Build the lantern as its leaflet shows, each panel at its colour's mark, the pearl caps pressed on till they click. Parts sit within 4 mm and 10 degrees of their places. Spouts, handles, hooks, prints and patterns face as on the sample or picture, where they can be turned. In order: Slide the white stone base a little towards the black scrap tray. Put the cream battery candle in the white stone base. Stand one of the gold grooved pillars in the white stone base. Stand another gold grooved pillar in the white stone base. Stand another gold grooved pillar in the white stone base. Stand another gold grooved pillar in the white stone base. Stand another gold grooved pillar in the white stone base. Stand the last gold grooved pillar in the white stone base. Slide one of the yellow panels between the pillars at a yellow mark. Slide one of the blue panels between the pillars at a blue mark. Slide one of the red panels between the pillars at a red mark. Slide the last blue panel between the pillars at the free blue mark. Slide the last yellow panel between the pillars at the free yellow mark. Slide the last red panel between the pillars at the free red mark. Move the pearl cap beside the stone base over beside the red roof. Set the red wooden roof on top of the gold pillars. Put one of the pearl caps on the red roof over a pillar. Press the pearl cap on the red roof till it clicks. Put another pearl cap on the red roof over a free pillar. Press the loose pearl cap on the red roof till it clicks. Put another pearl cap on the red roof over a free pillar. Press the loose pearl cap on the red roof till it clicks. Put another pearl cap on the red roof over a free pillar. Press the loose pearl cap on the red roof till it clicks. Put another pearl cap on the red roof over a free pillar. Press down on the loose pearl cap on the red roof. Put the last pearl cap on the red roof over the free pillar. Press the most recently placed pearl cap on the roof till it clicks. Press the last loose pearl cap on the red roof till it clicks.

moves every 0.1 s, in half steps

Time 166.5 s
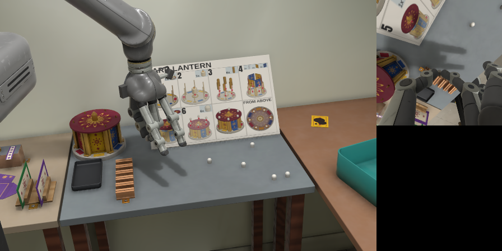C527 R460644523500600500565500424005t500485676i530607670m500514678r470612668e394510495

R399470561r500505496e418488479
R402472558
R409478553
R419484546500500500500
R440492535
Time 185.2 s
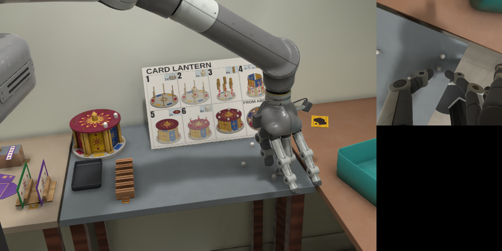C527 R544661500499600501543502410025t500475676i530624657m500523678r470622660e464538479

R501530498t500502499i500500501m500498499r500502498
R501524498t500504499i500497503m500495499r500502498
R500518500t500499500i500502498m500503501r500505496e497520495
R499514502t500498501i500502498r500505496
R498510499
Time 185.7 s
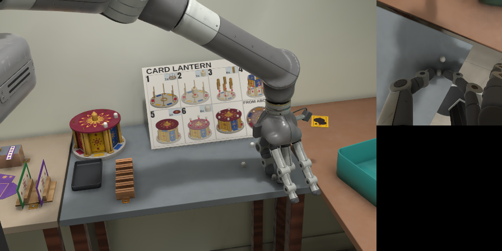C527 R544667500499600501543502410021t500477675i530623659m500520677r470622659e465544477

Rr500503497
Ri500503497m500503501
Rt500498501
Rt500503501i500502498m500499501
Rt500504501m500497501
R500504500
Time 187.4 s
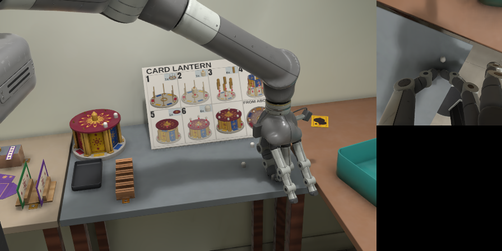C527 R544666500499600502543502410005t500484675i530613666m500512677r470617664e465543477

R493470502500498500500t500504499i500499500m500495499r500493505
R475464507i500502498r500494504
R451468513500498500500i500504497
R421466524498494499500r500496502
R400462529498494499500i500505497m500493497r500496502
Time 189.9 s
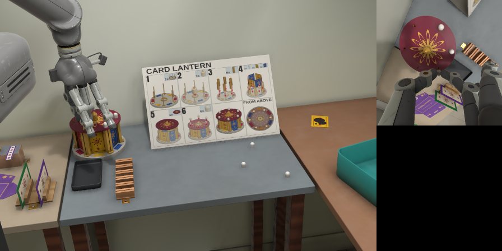C527 R417638537500600500565500424006t500484676i530609670m500513677r470603672e365504483

hold
hold
hold
R500508500
R500514500
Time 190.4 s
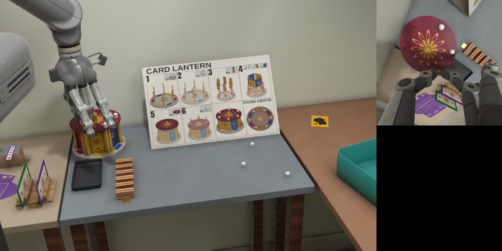C527 R417638537500600500565500424006t500484676i530609670m500513677r470603672e365505483

R500514500
R500512500
R500512500
R500512500
hold
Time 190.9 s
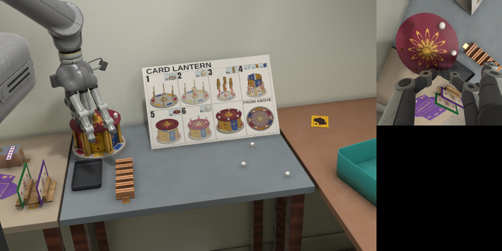C527 R417642537500600500565500424006t500484676i530609670m500513677r470603672e365507484

hold
hold
hold
Rt500502499i500502499m500497499
Rt500499500i500501500m500499500
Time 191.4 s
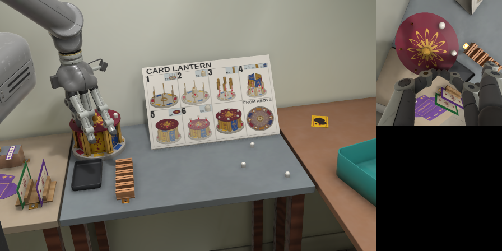C527 R417642537500600500565500424007t500483676i530609670m500513678r470603672e365507484

Rt500498500m500502500
R500498500t500497500m500503500
R500486500494500495500t500496500m500504500
R499474502491500489500r500501499
R499480502494500492500i500509494m500503500r500511493
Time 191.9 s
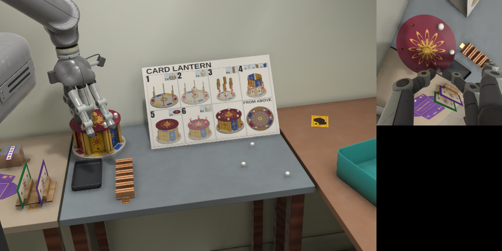C527 R416639537504600496565494424015t500479676i530608670m500518678r470604672e363507483

R500492500497500497500i500507495r500515490
Ri500512490r500516489
Ri500509492r500511491
Rt500504500i500510491m500497500r500508494
Rt500505500m500496500
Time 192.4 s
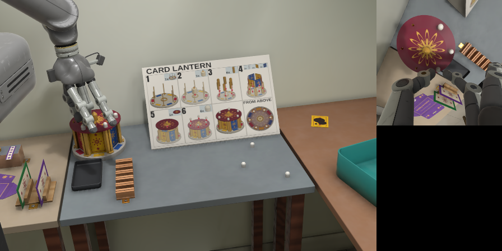C527 R417638537505600495565493424015t500480676i530618663m500518678r470624658e362508482

Rt500505500i500508493
Rt500505500m500496500
Rt500505500m500496500
Rt500505500m500496500
Rt500505500m500496500
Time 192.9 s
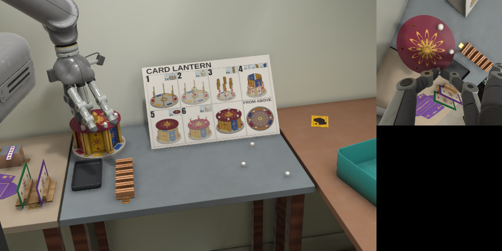C527 R417638537505600495565493424002t500487676i530621660m500512678r470625657e362508482

Rt500505500m500496500
R500502500m500496500
R500514500t500503499m500497499
R500524500t500505498i500499501m500493497r500495504
R500528500t500504498i500497502m500495498r500493506
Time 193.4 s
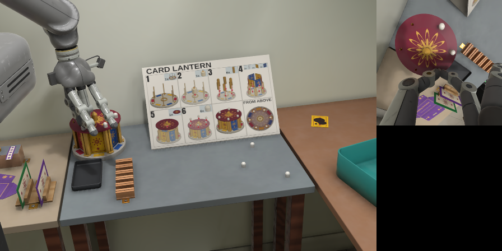C527 R416641537505600495565493424000t500492675i530620661m500510678r470622659e363509483

R501530498t500507497m500489495r500493506
R500530497t500503499m500492497r500494505
R501528496497500500500i500497502r500497502
Rr500499500
hold
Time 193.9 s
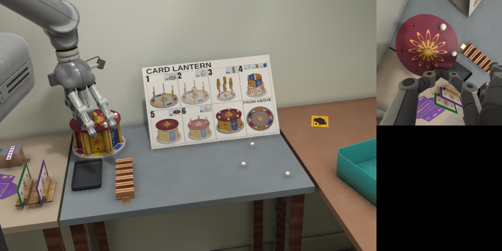C527 R416642538505600495565493425000t500493674i530616664m500511677r470615664e363510483

R501522493i500500501
R501502493t500498501i500502498m500496499r500503498
R502482494t500491502i500506495m500503500r500506496
R503482497t500486502i500508493m500509501r500508494
hold
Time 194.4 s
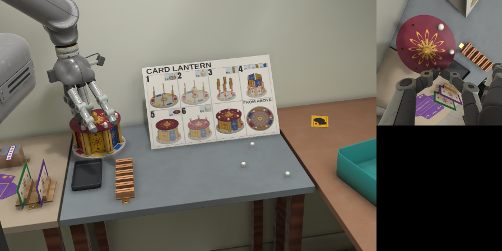C527 R417639537505600495565493424008t500484676i530622659m500515678r470623659e363508483

hold
Rt500496500
Rt500505500m500495500
hold
Rm500494500
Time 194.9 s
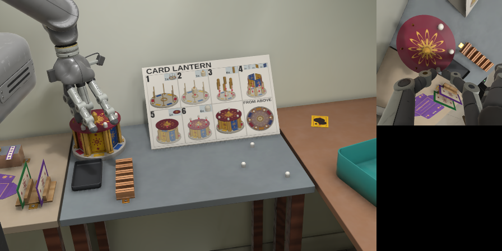C527 R417639537505600495565493424008t500483676i530624657m500515678r470624657e363508483

Rt500505500m500494500
Rt500505500m500494500
Rt500505500m500494500
R500502500t500503500m500498499
R500510500t500506497i500498502m500490495r500499501
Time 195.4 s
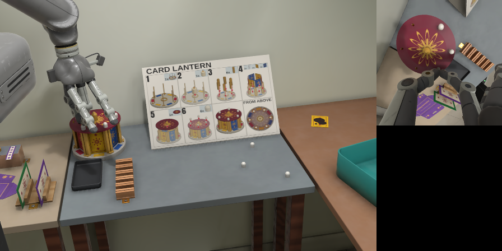C527 R417639537505600495565493424000t500488676i530624657m500509678r470624657e363508483

R500518500t500514494i500494505m500478489r500496503
R500520500t500516492i500493506m500475487r500491508
R500522500t500513494i500492506m500479490e499520502
R500530500t500509497i500492506m500485494r500492506e500526503
R498538499t500504499i500492506m500491497r500496503e503524503
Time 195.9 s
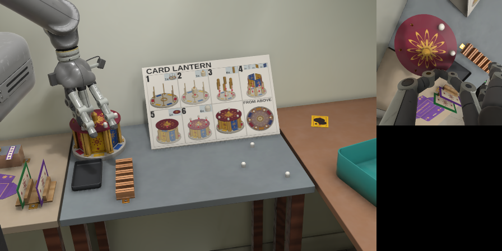C527 R417641537505600495565493425000t500490675i530614665m500508677r470614666e363510483

Rt500503499i500495503m500492498r500499500e505522504
R500534497i500501500r500501499
Ri500503498
Ri500504497r500502499
R500530497t500502500m500493499r500501499
R500506497t500501500i500501500m500497500r500499500
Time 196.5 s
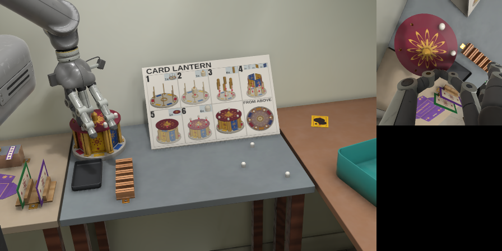C527 R417641537505600495565493424000t500490674i530614665m500509676r470615665e363511483

R500482497t500499500i500499501m500501500
R501482498t500497500i500499501m500503500r500501499
R501488498t500491500i500504496m500509500r500506496
Rt500490501i500508494r500508495
Ri500508493m500507501r500508494
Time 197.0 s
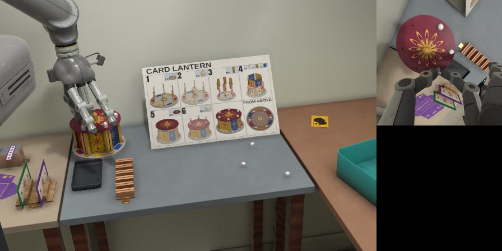C527 R417639537505600495565493424010t500483675i530618663m500516677r470619661e363508483

Ri500506495
R510498498t500493500m500506500r500502498
R537492498t500494500i500502498r500502498
R569486497m500504500r500502498
R600482495502496501500i500501499r500504497e556490527
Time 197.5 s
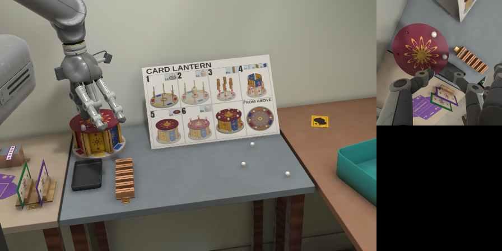C527 R424637537505600495565493424025t500475676i530624658m500523678r470622660e367506485

R616480492502494501500
R621480492500492500500r500502498
R626478493500488500500
R626476493500484500500
R627478492502478501500
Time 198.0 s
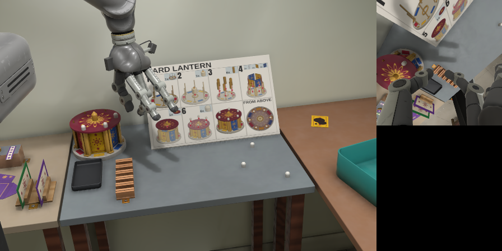C527 R458631535504600495573494432026t500474676i530624657m500523678r470625657e390503493

R625482490502472501500e596494515
R625484487502464501500
R625490485502452501500
R625498479503444503500
R623510469503440503500
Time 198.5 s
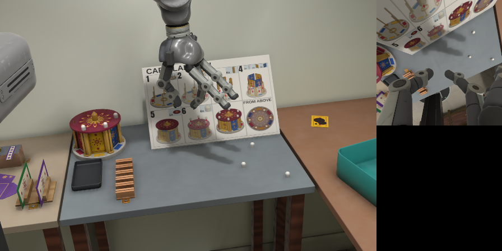C527 R493628531503600498594496465026t500474676i530624657m500523678r470625657e420501495

R618524462503440503500
R612538457502446501500e609528479
R607546450502450501500e605540475
R604554448500452503500
R600558447500454503500
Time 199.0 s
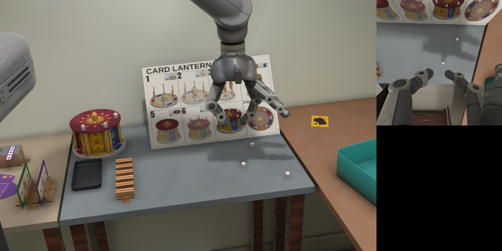C527 R524638519500600500599500517026t500474676i530624657m500523678r470625657e451509488

R598562445502452501500
R596560448502450501500
R590560451500452500500
R577558458500458500500
R555550471500468500500
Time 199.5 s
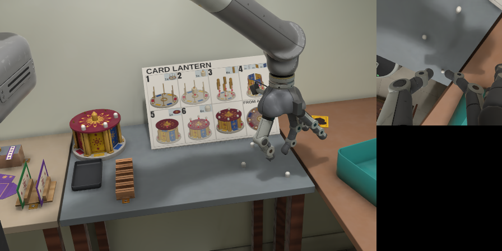C527 R549655505498600499581502558026t500474676i530624657m500523678r470625657e476530472

R533534484500480500500
R514516493501490498500
R503504500501498498500
hold
hold
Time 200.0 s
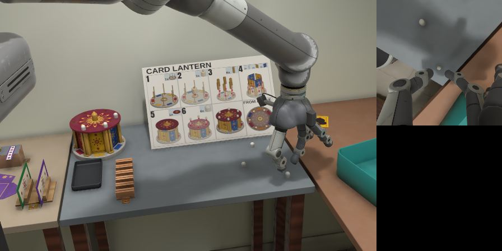C527 R553659503498600499575502566026t500474676i530624657m500523678r470625657e480537467

R499512502t500501500m500498500
R499526502t500504499i500497503m500493498r500497503
R498530499t500502499i500500501m500497499r500499500
R500524500t500501500i500501500m500501500
R500518500t500499501r500501499
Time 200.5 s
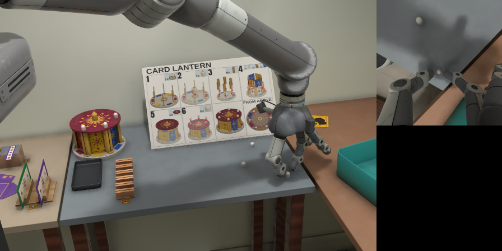C527 R553665503498600499576502565021t500476675i530624657m500520677r470621660e480544464

R500516500m500503501r500503497
Rr500503497
Rr500505496
Rm500501501
Rr500505496
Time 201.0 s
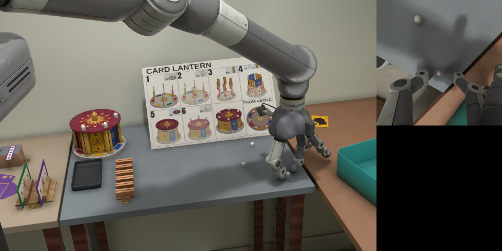C527 R553666503498600499576502565024t500475676i530625657m500522677r470622660e481546462

Rt500504500m500498501
Rt500505500m500496501
Rt500506500
Rt500505500m500495500
Rt500505500m500495500
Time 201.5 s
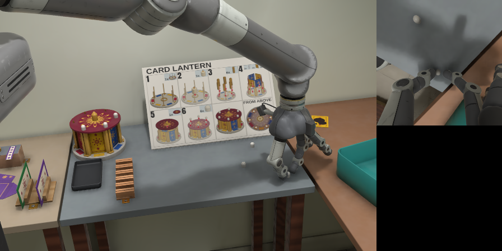C527 R553666504499600499576501565015t500480676i530625657m500518678r470625657e481546463

Rt500505500m500495500
Rt500505500m500495500
Rt500506500m500495500
Rt500502499m500496499
Rt500505497i500496504m500491496r500497502
Rt500508496i500493506m500486494r500493506
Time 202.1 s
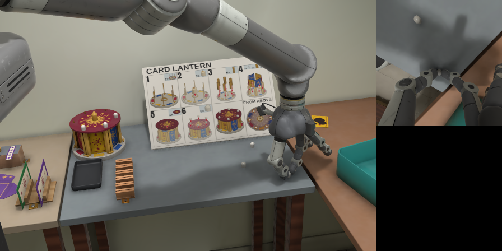C527 R553666503499600499576502565007t500484676i530624657m500514678r470624658e481546463

Rt500509496i500493506m500486494r500493506
R498502499t500510496i500492506m500486494r500492506
R498488499t500506498i500492506m500491497r500492506
R493470502500498500500t500504499i500492506m500494498r500492506
R476460509501486498500r500494504
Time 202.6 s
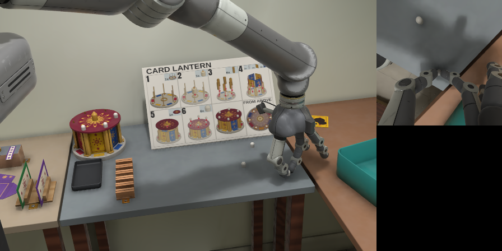C527 R553664503498600499575502566006t500484676i530612667m500513678r470612667e480541465

R455460511500472500500i500498501r500497501e465422552
R430456519500460500500t500505498i500502499r500500499
R415450524500450500500i500502498r500501499
R398448528499440502500
R391450530497436500500i500503497r500501500
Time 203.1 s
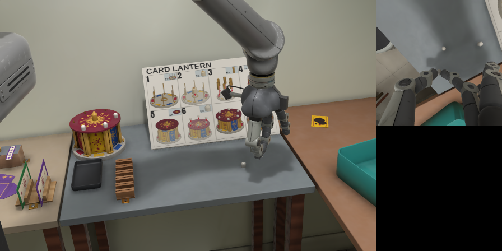C527 R533651509499600500542500591005t500484676i530609669m500513678r470610668e468514479

R389452536497434500500
R386454539499432502500
R388456540499432502500
R388460543499434502500
R388466546499434502500
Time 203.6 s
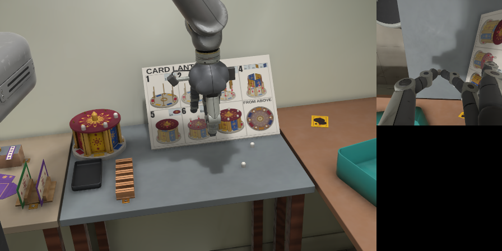C527 R502639519500600500480500598005t500485676i530610669m500513678r470610668e452492483

R388470549499436502500e440460511
R389476554499438502500e438470513
R390482558500440500500e443480514
R392486562502442501500e444490515
R392492562500446503500e447500515
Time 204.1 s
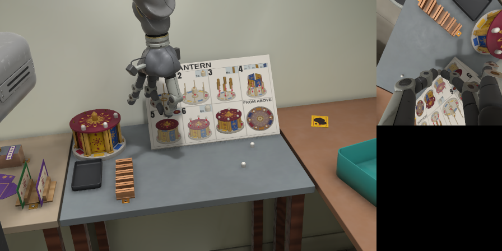C527 R472633534500600500428500569005t500485675i530610669m500513678r470610668e436484487

R393498568499450502500
R396502571500452500500
R397506572502454501500
R399510573502456501500
R406514571502460501500
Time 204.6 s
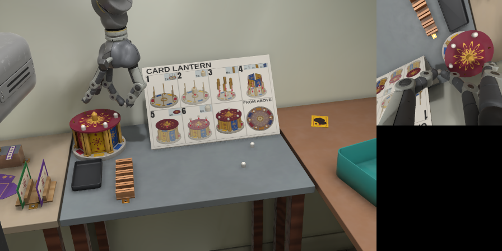C527 R443633553500600500405500530005t500485675i530610669m500513678r470610668e422490492

R414518565500464500500
R434518551500472500500i500507495m500493497
R457518534502482501500
R479512518
R495504506502498501500
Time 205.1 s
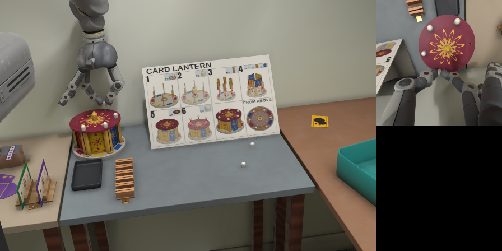C527 R427638566500600499400500508005t500485675i530616665m500513678r470610668e416501495

R500500500
hold
hold
R501506498
R501512498
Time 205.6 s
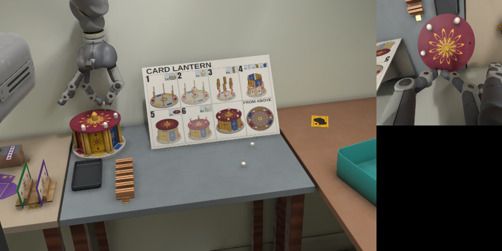C527 R427638565499600500400499508005t500485675i530617664m500513678r470610668e416501495

R501514498
R502512501
R500510500
R500510500
R498510499
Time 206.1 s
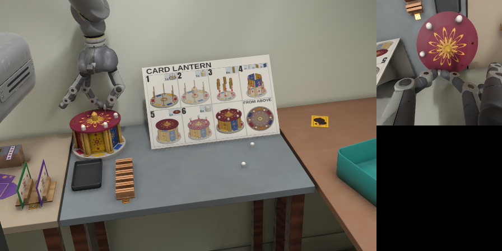C527 R427641566499600500400499508005t500485676i530617664m500513677r470610668e416504495

Rt500506498i500499501m500491497r500498501
Ri500498502m500490497r500496502
R498508496t500508497i500497502m500489496r500495503
Ri500496503m500488495r500494504
R498502496t500509497i500497502m500487495r500493504
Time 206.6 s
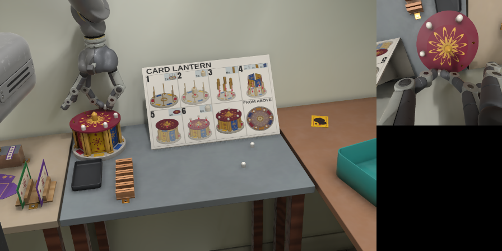C527 R427641566499600500400499508005t500484675i530611668m500512677r470605671e416504495

R498496496
R498490499i500499501r500495502
R498484499t500508497m500488495r500495502
R500486500t500505498i500500499m500493497r500495502
Rt500503499i500501499m500494498r500499501
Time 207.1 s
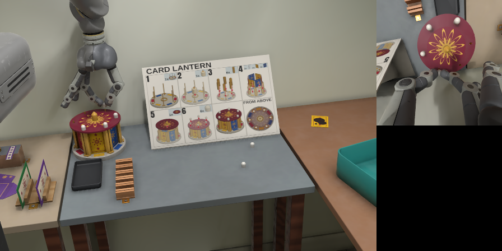C527 R427638565499600500400499508004t500485676i530608670m500512678r470597675e416501495

Ri500500499r500503499
Ri500497501r500504498
Rr500504498
R501504498i500495503
R501510498
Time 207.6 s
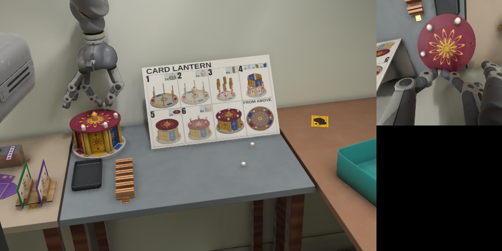C527 R427639565499600500400499508005t500485676i530604672m500513678r470601673e416501495

R498512499
R500510500
R500510500
R500510500
R500508500
